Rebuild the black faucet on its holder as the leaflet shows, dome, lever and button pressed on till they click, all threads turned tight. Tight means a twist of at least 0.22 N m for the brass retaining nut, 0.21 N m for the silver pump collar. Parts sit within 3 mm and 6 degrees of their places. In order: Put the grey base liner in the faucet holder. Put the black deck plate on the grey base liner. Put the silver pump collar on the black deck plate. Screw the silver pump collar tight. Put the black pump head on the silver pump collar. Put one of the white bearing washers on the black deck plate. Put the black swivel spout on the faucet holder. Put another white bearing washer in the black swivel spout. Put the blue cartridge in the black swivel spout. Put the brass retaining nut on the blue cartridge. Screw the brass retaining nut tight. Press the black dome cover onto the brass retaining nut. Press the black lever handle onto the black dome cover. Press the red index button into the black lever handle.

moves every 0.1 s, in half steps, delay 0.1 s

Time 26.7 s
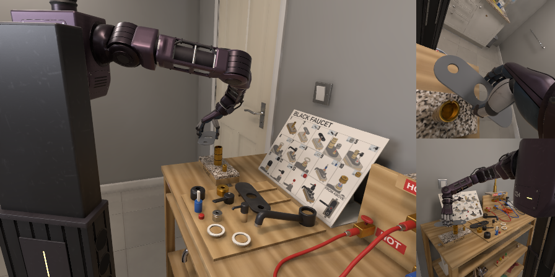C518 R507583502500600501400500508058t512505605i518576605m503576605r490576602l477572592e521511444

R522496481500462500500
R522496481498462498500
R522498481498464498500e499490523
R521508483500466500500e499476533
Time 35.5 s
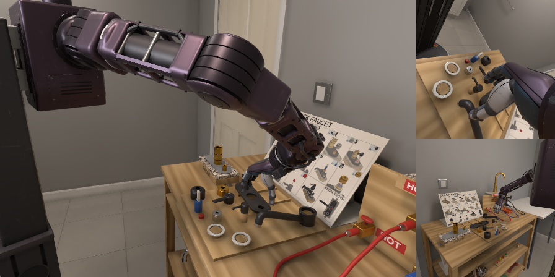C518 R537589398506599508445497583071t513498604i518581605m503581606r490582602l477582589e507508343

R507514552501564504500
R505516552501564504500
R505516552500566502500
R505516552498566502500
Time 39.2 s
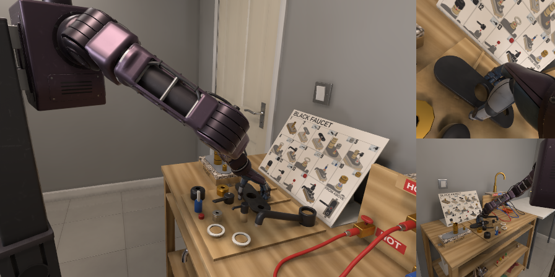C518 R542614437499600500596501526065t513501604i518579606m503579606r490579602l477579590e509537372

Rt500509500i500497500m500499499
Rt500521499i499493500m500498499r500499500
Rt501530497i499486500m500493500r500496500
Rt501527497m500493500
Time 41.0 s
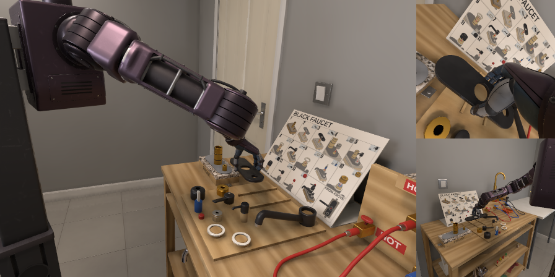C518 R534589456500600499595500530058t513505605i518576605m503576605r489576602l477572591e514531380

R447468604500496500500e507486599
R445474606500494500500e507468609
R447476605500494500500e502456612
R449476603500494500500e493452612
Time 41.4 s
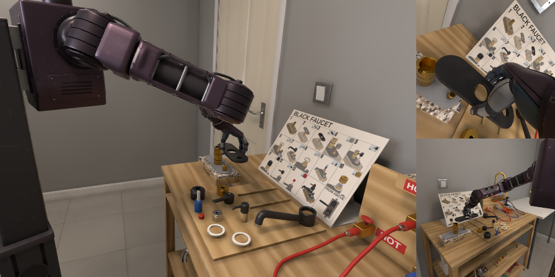C518 R524585475500600499594501533058t513505605i518576605m503576605r489576602l477572591e515525402

R449480597500496500500e484452608
R458490579500496500500t499529495r501495500e479462591
R469504558e477476566
R480518533502498500500e483488543
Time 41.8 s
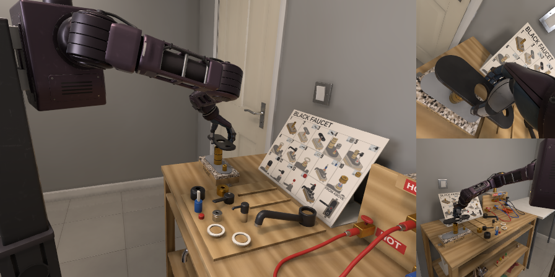C518 R516584491499600499593501536058t512505605i518576605m503576605r490576602l477572591e511518420

R491526514e489494525
R497518503e494498511
hold
hold
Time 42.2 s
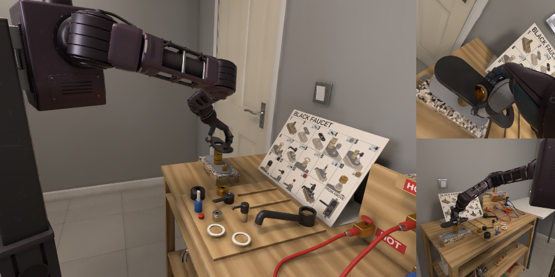C518 R516587493500600499593500536058t512505605i518576605m503576605r490576602l477572591e510517424

hold
R498506498
R498514498502502502500
R498520498t501529496r500495500
R498524500
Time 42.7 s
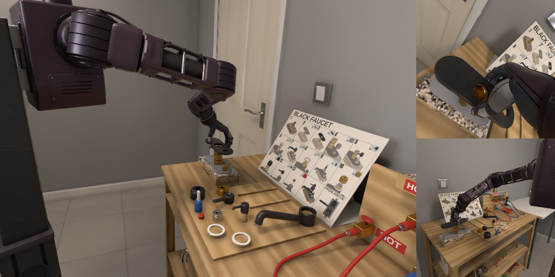C518 R516590493499600500594501535058t512505605i518576605m503576605r490576602l477572591e509519423

R496532501
R496542501
R496546499
R498546498
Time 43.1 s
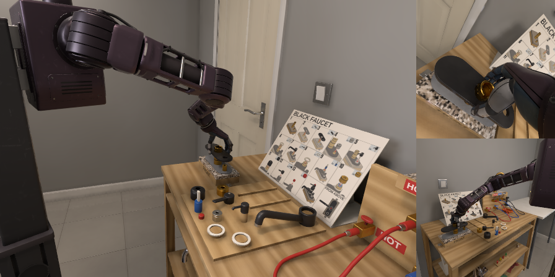C518 R516599493499600500594501535058t512505605i518576605m503576605r489576602l477572591e506524424

R498542498e486520509
R498534500
R496518501
hold
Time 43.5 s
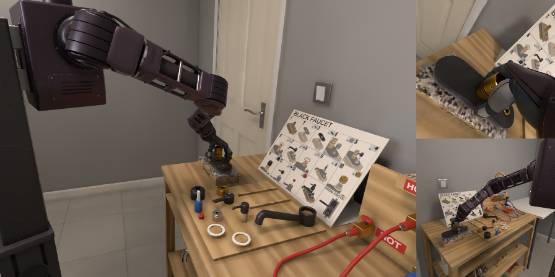C518 R516606493499600500594501535058t512505605i518576605m503576605r489576602l477572591e504528426

R498498498t502529496
hold
hold
hold
Rt501522498i500488500m500494500r500496500
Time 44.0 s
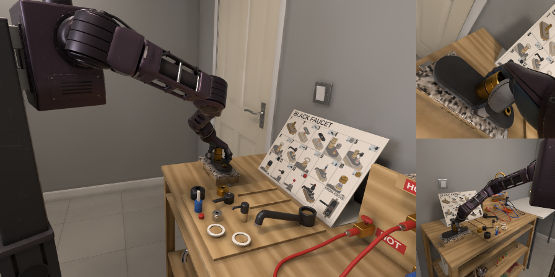C518 R516606493499600501594501535060t513504605i518576605m503576605r489576602l477572591e504528426

Rt500508500i500496500m500498500r500499500
Rt500499500i500501500m500501500r500501500l500501500
Rt500497500i500503500m500503500r500503500l500503500
Rt500495500i500505500m500505500r500505500l500506499
Rt500493500i500507500m500507500r500506500l500509497
Rt500495500i500503500m500503500r500503500
Rt500498500
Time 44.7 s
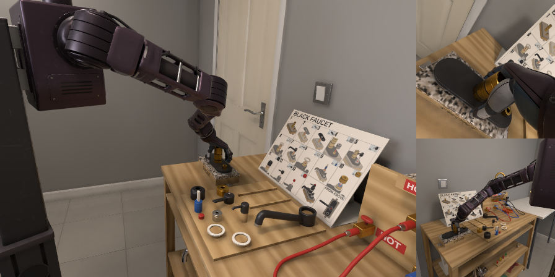C518 R516606493499600501594501535072t513497605i518583605m503582605r489582602l477579590e504528426

hold
R496486501t500501500
R498470498
R497454497
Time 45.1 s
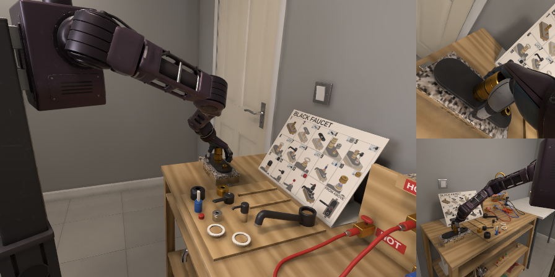C518 R516604493499600501594501535072t513497605i518582605m503582605r489582602l476582589e505526425

R498444490
R496440472
R495444450e539450461
R494448436e540432459
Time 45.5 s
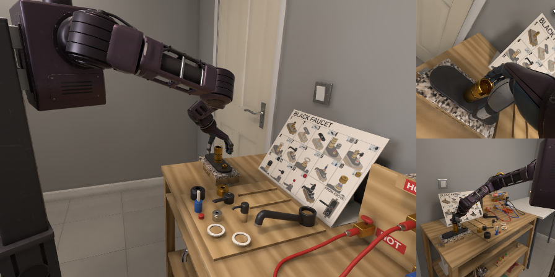C518 R515593489499600501594501535072t513497605i518582605m503582605r489582602l476582589e511519419

R494454434e533430464
R495466446e525450464
R496478462e513474477
R496488480e507486486
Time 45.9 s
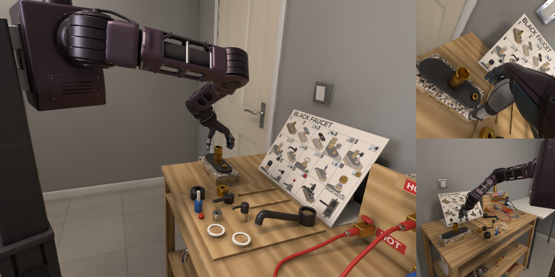C518 R515584476499600501594500535072t513497605i518582605m503582605r489582602l476582588e517508412

Re503498493
hold
hold
hold
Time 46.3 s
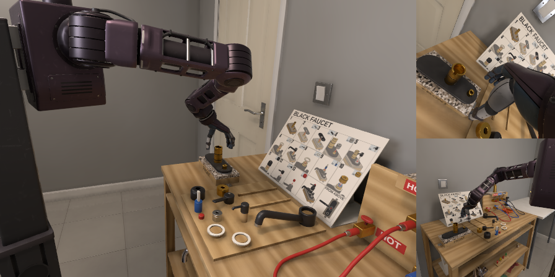C518 R515584476499600501594501535072t513497605i518582605m503582605r489582602l476582588e517508411

hold
Rt500498500i501502500m501501500r500494500l500500501
Rt500495499i501505499m501504500r500472494l501486504
Rt500494499i502507499m502506500r502455474l505460496
Rt500494499m502507500r502460461l506451475
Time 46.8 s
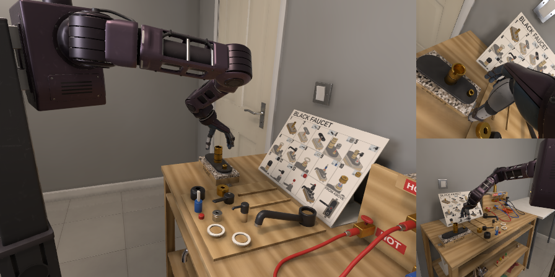C518 R515584476499600501594501535080t512493604i519586605m504585605r489555596l478567592e517508411

Rr502479461l504466459
Rl502487467
Rl500501484
Rr500500496l501500497
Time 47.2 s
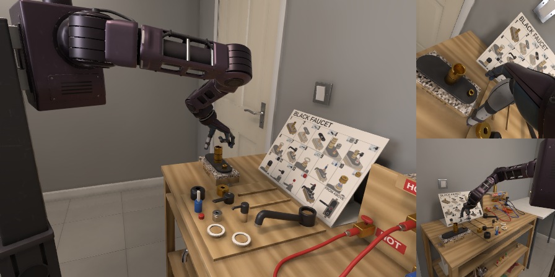C518 R515584476499600501594501535080t512489603i520589604m506590605r491534557l482532553e517508411

R498500490t500511501i500486501m500488500l500501497
R496502474i500485501
R495508448t500515501i500487500m500488500
R493512420t500512500i500490500m500488500
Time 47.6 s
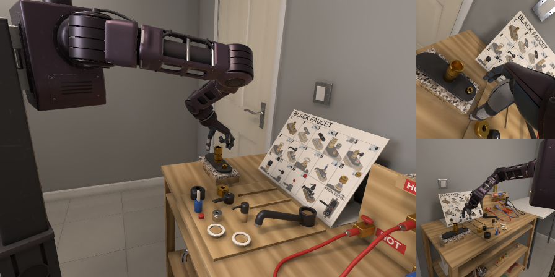C518 R515585470499600501594501535063t513501604i520575605m506578605r491534555l482533550e518509407

R493516399t500512500i500495500m500488500e515502425
R493518389t500506500i500495500m500495500
R492518387498502498500t500505500i500496500m500495500
R490518386t500506500i500496500
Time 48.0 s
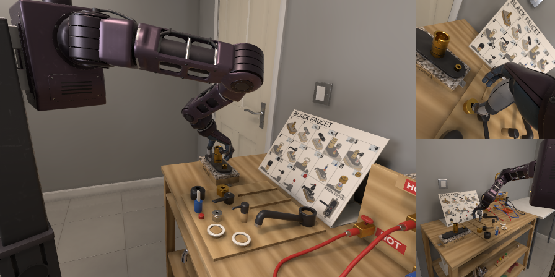C518 R513588448499600500594500535045t513511605i520568605m506569605r491534555l482533550e521510389

R492520387t500502500i500498500e495504401
R492526387t501509499i500495500m500495499l501500499e486510395
R493534391t500498500i501500500m500499500l501500500e474522387
R492544395t500498500i500501500m500501500e461534384
